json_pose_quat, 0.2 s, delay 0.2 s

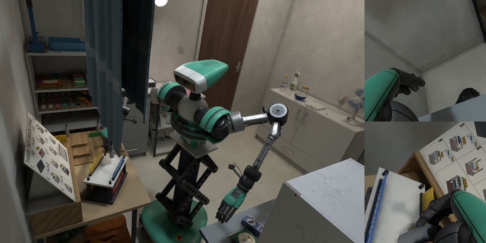R 470 -131 232, 1 -2 -100, 92 38 0, 17, tips 15 30 124, 24 62 125, 6 61 125, -10 43 56, -22 42 51. L 171 482 151, -5 0 -100, -100 -1 5, 96, tips 15 12 123, 21 -106 124, 4 -106 125, -13 -107 122, -28 -104 102. Base. Camera 907 877 1014, -60 -65 -47, -77 62 13
{"right": {"position": [0.470, -0.131, 0.232], "rotation": [0.009, 0.556, 0.831, -0.008], "gripper": 0.017, "thumb": [0.015, 0.030, 0.124], "index": [0.024, 0.062, 0.125], "middle": [0.006, 0.061, 0.125], "ring": [-0.010, 0.043, 0.056], "little": [-0.022, 0.042, 0.051]}, "left": {"position": [0.171, 0.482, 0.151], "rotation": [0.017, 0.712, -0.702, -0.016], "gripper": 0.096, "thumb": [0.015, 0.012, 0.123], "index": [0.021, -0.106, 0.124], "middle": [0.004, -0.106, 0.125], "ring": [-0.013, -0.107, 0.122], "little": [-0.028, -0.104, 0.102]}, "base": [0.000, 0.000, 0.000]}

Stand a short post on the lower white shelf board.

{"right": {"position": [0.511, -0.046, 0.257], "rotation": [0.018, 0.583, 0.812, -0.008], "gripper": 0.002, "thumb": [0.015, 0.040, 0.121], "index": [0.023, 0.057, 0.124], "middle": [0.006, 0.055, 0.123], "little": [-0.021, 0.042, 0.051]}}
